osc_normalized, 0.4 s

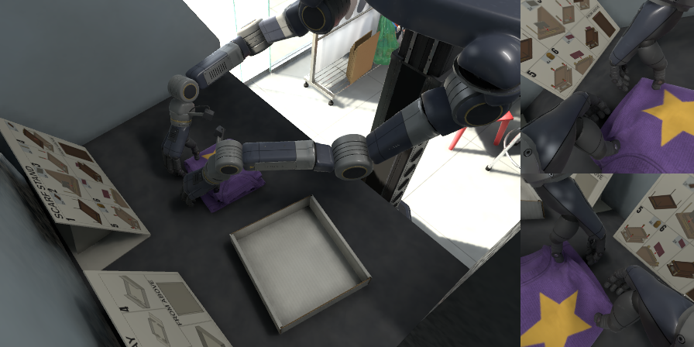R 500 -322 785, -13 14 -98, 96 28 -9, 51, tips 15 14 124, 21 80 125, 4 80 125, -13 81 122, -27 83 110. L 520 -214 784, -17 -8 -98, -81 59 9, 52, tips 15 -13 124, 21 -80 125, 4 -80 125, -12 -81 121, -28 -82 109. Base. Camera 759 391 1738, -34 -47 -82, -77 64 -4

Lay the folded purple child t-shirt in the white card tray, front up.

[0.002, -0.001, -0.002, 0.000, 0.000, 0.000, -0.09, 0.000, 0.000, 0.000, 0.000, 0.000, 0.000, 0.000, 0.000, 0.000, 0.000, 0.000, 0.000, 0.000, 0.000, 0.000, 0.000, 0.003, -0.007, 0.000, 0.000, 0.000, -0.08, 0.000, 0.000, 0.000, 0.000, 0.000, 0.000, 0.000, 0.000, 0.000, 0.000, 0.000, 0.000, 0.000, 0.000, 0.000, 0.000, 0.000, 0.000]
